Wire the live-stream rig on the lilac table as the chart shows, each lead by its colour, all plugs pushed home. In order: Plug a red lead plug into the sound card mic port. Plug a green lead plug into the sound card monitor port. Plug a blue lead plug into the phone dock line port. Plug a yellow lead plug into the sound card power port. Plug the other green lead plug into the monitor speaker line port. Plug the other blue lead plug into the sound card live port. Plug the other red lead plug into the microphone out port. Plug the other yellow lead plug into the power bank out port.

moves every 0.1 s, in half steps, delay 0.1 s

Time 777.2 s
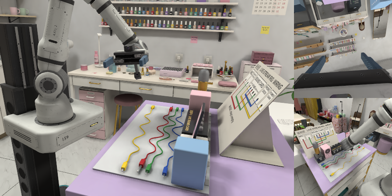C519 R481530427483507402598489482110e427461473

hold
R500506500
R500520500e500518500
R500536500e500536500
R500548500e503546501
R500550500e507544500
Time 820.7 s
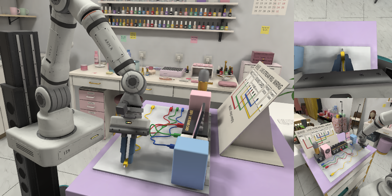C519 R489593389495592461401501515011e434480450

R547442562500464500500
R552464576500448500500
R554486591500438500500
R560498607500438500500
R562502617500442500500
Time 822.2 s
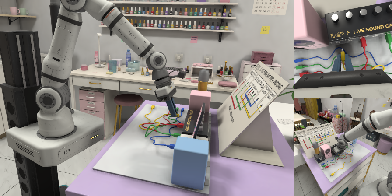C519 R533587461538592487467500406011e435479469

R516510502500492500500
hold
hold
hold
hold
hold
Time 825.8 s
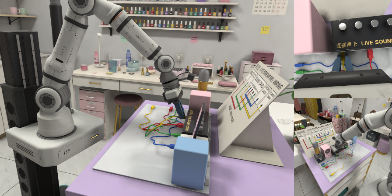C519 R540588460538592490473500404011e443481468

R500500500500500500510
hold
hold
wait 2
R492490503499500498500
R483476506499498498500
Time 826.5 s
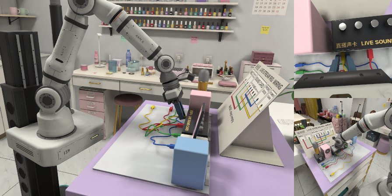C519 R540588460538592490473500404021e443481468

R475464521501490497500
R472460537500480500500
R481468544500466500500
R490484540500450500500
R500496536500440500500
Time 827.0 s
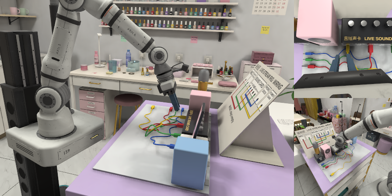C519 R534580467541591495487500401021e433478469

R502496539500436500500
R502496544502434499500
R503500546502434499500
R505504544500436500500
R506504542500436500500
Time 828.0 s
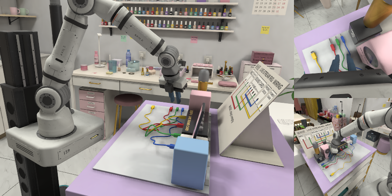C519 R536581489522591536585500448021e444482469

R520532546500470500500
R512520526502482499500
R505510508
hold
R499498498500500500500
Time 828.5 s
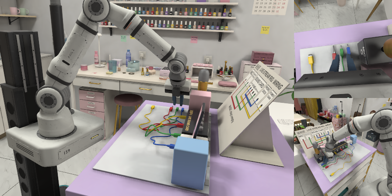C519 R540588500514591540595499469021e454487472

hold
R500500500500500500495
R502514506
R505532516500498500500
R508540519
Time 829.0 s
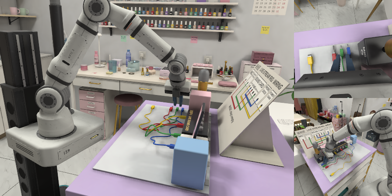C519 R541591501514591540595499470016e456488473

R506536517500498500500
R502524511
hold
hold
R500512504
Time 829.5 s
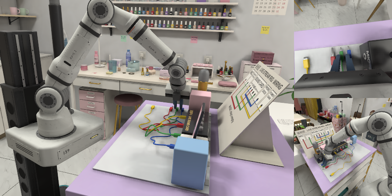C519 R541594502513591540596499471016e458489473

R500502500
R498494497
R497486492
hold
hold
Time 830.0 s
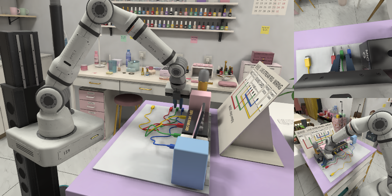C519 R541592501513591540596499471016e457489473

hold
hold
R497500502
R494502506501502502500
R496504505
R499506506
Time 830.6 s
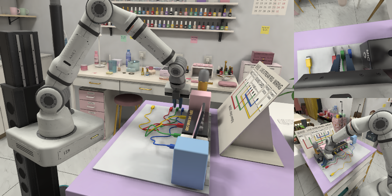C519 R540592502513591540595500470016e457488473

R500510504
R500510504
R502510503
R500510504
R500510504
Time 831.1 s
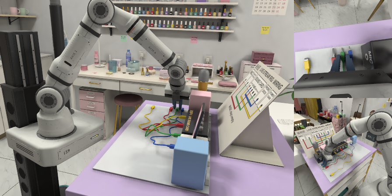C519 R541595503513591540595500470016e458489473

R500508504
hold
hold
R500500500
hold
R500500500500500500484
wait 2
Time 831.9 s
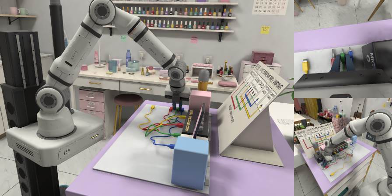C519 R541596504513591540595500470016e459490474

hold
R499496498
R493480497500506500500
R487460492500516500500
R478442481499526498500
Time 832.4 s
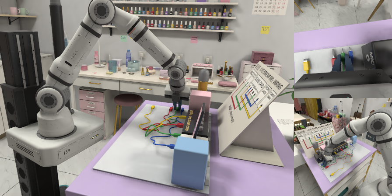C519 R540595504513591540595500468011e457489474

R475436473500536500500
R481452474500548500500
R493476478498554501500
R498492482498556501500
R499496479500558500500
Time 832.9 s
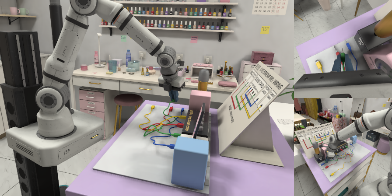C519 R536582497528591531574500432011e441481472

R495496477500558500500
R495500474500558500500
R498502475500558500500
R498502475500558500500
R500502478500560500500
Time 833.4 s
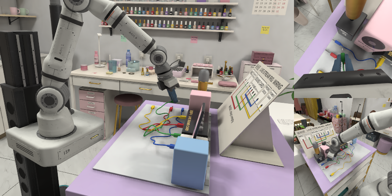C519 R535582491539591515534500406011e436479473

R501506476500558500500
R508512468500554500500
R517518460500548500500
R525522465500538500500
R526520474499526498500
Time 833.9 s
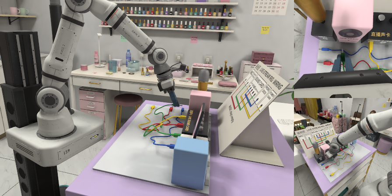C519 R537585484541591494485501401011e438480475

R517512486
R506504494500504500500
hold
hold
hold
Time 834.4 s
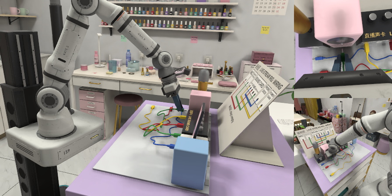C519 R541588480540591489473501404011e443481475

R503498501
R507498500
R509500499
R508500497
R508500497
R508500497
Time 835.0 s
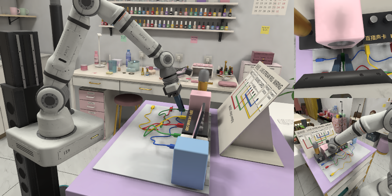C519 R542588480540591489473501404011e444482475

R508500497
R508498497
R511498498
R511498498
R509498499
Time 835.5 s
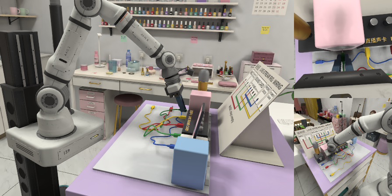C519 R544588479539591489473500404011e446483475

R509498499
R509498499
R511498498
R511498498
R512498497
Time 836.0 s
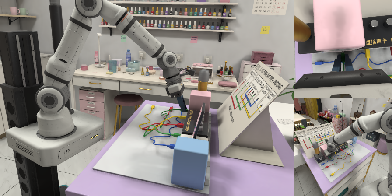C519 R545588479539591489473500404011e447483475

R515498497
R517498496
R512498497
R506498498
R500498500500500496500
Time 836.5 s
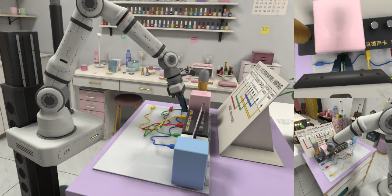C519 R546588479539591489473500404011e447483475

hold
hold
R500498500500500500532
hold
hold
hold
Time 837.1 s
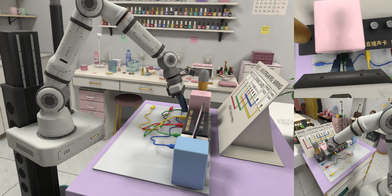C519 R546588479540591489473501404019e447483475

hold
hold
R497494502
R483480506500498500500
R470466512500492500500
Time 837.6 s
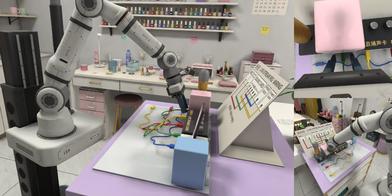C519 R546587479540591489473501404043e446483475

R465460520500482500500
R467466526500468500500
R477478527500452500500
R487490525500440500500
R496500524500434500500
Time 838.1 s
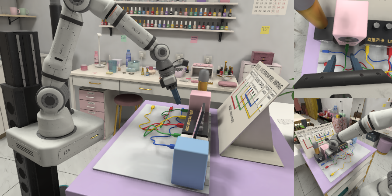C519 R538579484542591499496500400043e435479474

R497504525500432500500
R499506527500432500500
R502510529500434500500
R513522539500440500500
R521534544500450500500
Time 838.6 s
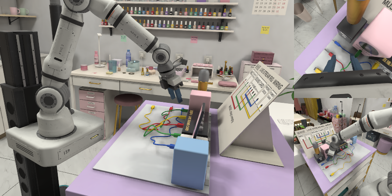C519 R537580491536591523554500416043e438480472

R527538538500464500500
R523530528500476500500
R513516516
R503504505502496499500
hold
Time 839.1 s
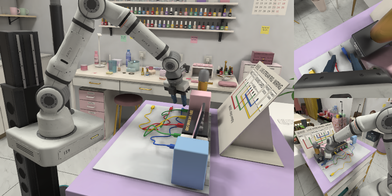C519 R543588500527591532576500435043e450485474

hold
R506520506500502500503
R512538511
R514544515498502501500
R512534511
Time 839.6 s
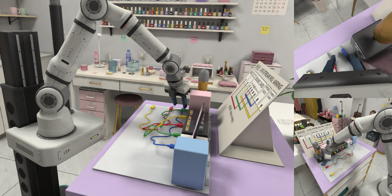C519 R544592501528590532576500435046e453486474

R506518506
hold
R500500500
hold
R500500500500500500460
R500500500500500500460
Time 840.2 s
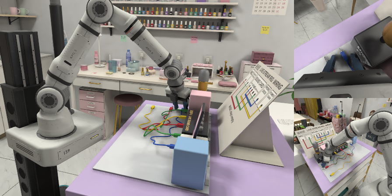C519 R546596502528591532576500435046e456488475

R500500500500500500460
R500500500500500500460
hold
hold
hold
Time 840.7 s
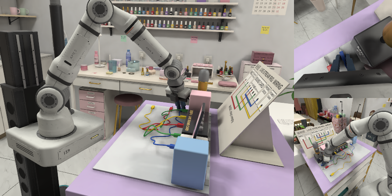C519 R546596502528591532576500435013e456488475

hold
hold
hold
R487484501500506500500
R471466502500512500500
R450448497500520500500
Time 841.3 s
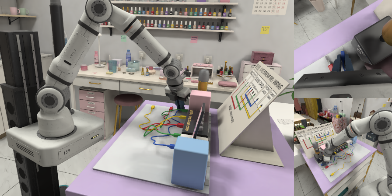C519 R544594503529591531574500432011e455487475

R439442487500526500500
R440450474500536500500
R448462460501546502500
R457476444499552503500
R459484433498554501500
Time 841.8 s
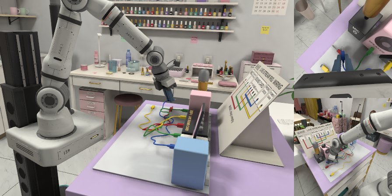C519 R530582496537591521548501412011e434478473

R467488426500556500500
R472492420500554500500
R481498412498550501500
R487502406498546501500
R498506406498546501500
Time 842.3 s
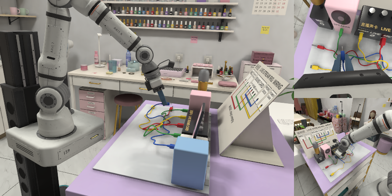C519 R522581474542591502502501400011e422475470

R509514411498544501500
R524524423498532501500
R535528437500518500500
R537528457500510500500
R530524476
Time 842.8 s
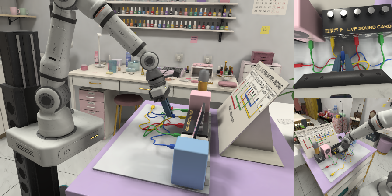C519 R527586454540591490474501403011e429477467

R518512491
hold
R500500500
hold
hold
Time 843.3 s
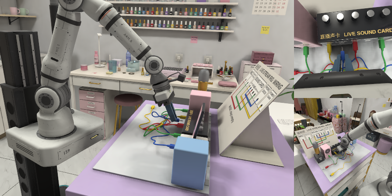C519 R531588452540591489473500404011e435479466

hold
R502498499
R506498498
R508500497
R508500497
R508500497
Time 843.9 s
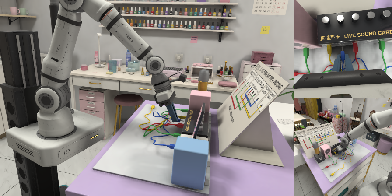C519 R532588452540591489473500404011e436479466

R508500497
R508500497
R508498497
R508500497
R509500499
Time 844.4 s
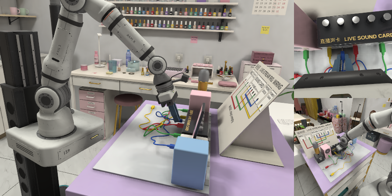C519 R534588452539591489473500404011e437479466

R511498498499502498500
R508496497
R509496496
R509496496
R509498496
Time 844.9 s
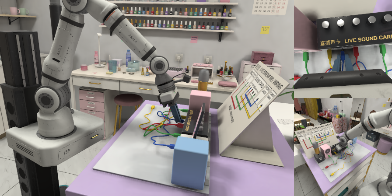C519 R535588451539591489472500404011e439480466

R509496496
R511496495
R514496496
hold
R508498497
